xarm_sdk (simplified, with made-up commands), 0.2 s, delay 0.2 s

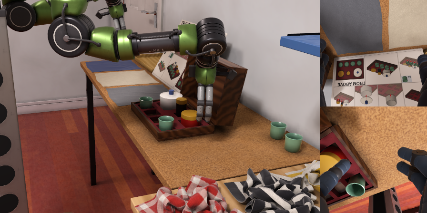R 387 -368 888, 0 0 -100, -62 -79 0, 68, tips 0 -43 145, 12 42 147, -12 42 147. L 470 217 998, 22 -13 -97, 50 87 0, 126, tips 0 75 145, 12 -74 147, -12 -74 147. Base. Camera -286 -1079 1263, 55 75 -35, 81 -58 3
right.set_servo_cartesian([386.7, -367.9, 887.7, -179.9, 0.1, -38.1])
right.set_gripper_position(459)
right.move_thumb(0.0, -43.3, 145.5)
right.move_index(11.5, 42.3, 146.7)
right.move_middle(-11.5, 41.5, 147.0)
left.set_servo_cartesian([470.0, 217.5, 997.7, -179.9, 15.0, 150.2])
left.set_gripper_position(850)
left.move_thumb(0.0, 75.2, 145.4)
left.move_index(11.5, -74.1, 146.5)
left.move_middle(-11.5, -74.1, 146.5)
base.move(0.0, 0.0, 0.0)

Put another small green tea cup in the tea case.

right.set_servo_cartesian([451.1, -448.4, 881.0, -180.3, -0.1, -48.6])
right.set_gripper_position(464)
right.move_thumb(0.0, -43.0, 145.5)
right.move_index(11.5, 42.7, 146.7)
right.move_middle(-11.5, 41.9, 147.0)
left.set_servo_cartesian([469.8, 217.4, 997.8, -179.9, 15.0, 150.2])
